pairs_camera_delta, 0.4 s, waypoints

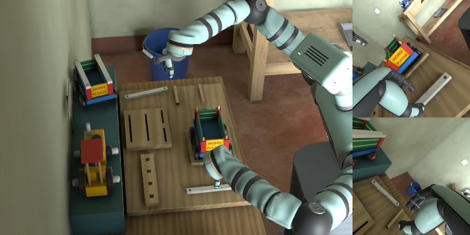R -23 -148 1897, 1 74 67, -27 -65 72, 27, tips 13 20 104, 18 59 105, 3 59 105. L 112 182 1707, 1 75 66, 14 66 -74, 17, tips 13 -19 104, 13 -60 105, 5 -37 62. Base. Camera 1339, 0 -75 -66

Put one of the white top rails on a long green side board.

R: position x=-60 y=-60 z=+83 rotation rx=-0.9 ry=-2.6 rz=-2.0 grip=+1 thumb thumb_x=+0 thumb_y=+0 thumb_z=+0 index index_x=+0 index_y=+0 index_z=+0 middle middle_x=+0 middle_y=+0 middle_z=+0 | L: position x=-3 y=+2 z=+14 rotation rx=+0.2 ry=-0.2 rz=+0.1 grip=+1 thumb thumb_x=+0 thumb_y=+0 thumb_z=+0 index index_x=+0 index_y=+0 index_z=+0 middle middle_x=+0 middle_y=+0 middle_z=+0 | base forward=+0 left=+0 turn_left=+0.0
